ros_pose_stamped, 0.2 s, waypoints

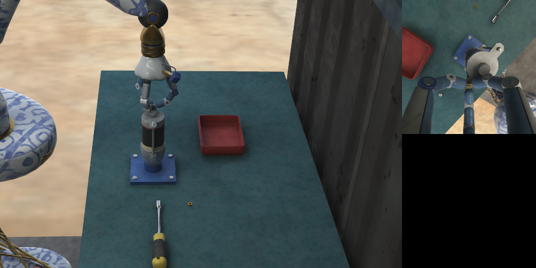R 477 164 178, 5 -10 -99, -84 -54 1, 13, tips 0 -14 132, 13 8 133, -13 7 133. Base. Camera 1089 -1169 1113, -28 77 -57, 93 36 4
pose: {position: {x: 0.4773, y: 0.1644, z: 0.1780}, orientation: {x: 0.875, y: -0.481, z: 0.046, w: 0.030}}
gripper: {position: 0.0131}
thumb: {thumb_x: 0.0000, thumb_y: -0.0142, thumb_z: 0.1321}
index: {index_x: 0.0128, index_y: 0.0076, index_z: 0.1328}
middle: {middle_x: -0.0126, middle_y: 0.0074, middle_z: 0.1328}
base: {forward: 0.0000, left: 0.0000, turn_left: 0.000}

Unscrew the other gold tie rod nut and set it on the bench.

pose: {position: {x: 0.4774, y: 0.1645, z: 0.1780}, orientation: {x: 0.876, y: -0.479, z: 0.046, w: 0.031}}
gripper: {position: 0.0052}
thumb: {thumb_x: 0.0000, thumb_y: -0.0102, thumb_z: 0.1331}
index: {index_x: 0.0088, index_y: 0.0046, index_z: 0.1328}
middle: {middle_x: -0.0086, middle_y: 0.0044, middle_z: 0.1328}
base: {forward: 0.0001, left: 0.0001, turn_left: 0.000}
